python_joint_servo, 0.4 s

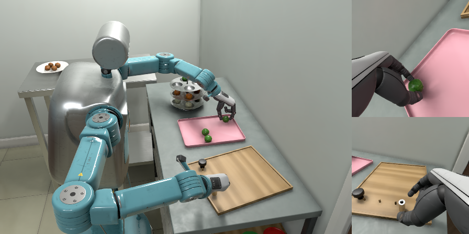R joints 105 106 -97 120 117 -41 13, 429 -368 80, 0 62 -79, 100 0 0, 25, tips 15 19 124, 15 75 126, 6 43 74. L joints 96 29 -85 93 52 -71 58, 628 95 27, 0 0 -100, -99 17 0, 15, tips 15 -26 125, 16 -68 126, 6 -44 70. Torso joints 195. Base. Camera 211 -1045 793, 13 83 -54, 99 -16 -2
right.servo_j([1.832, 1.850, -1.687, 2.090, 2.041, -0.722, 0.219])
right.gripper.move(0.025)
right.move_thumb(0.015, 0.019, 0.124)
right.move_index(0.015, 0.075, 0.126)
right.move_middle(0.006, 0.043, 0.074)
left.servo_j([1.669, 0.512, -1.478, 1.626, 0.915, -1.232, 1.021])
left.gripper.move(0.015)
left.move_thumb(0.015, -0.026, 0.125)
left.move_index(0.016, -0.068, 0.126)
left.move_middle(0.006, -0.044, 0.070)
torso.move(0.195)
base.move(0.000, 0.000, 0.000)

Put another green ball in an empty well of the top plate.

right.servo_j([1.832, 1.851, -1.687, 2.091, 2.040, -0.722, 0.221])
left.servo_j([1.743, 0.568, -1.413, 1.691, 1.029, -1.294, 0.926])
left.gripper.move(0.000)
left.move_thumb(0.015, -0.033, 0.123)
left.move_index(0.016, -0.061, 0.124)
left.move_middle(0.007, -0.044, 0.065)
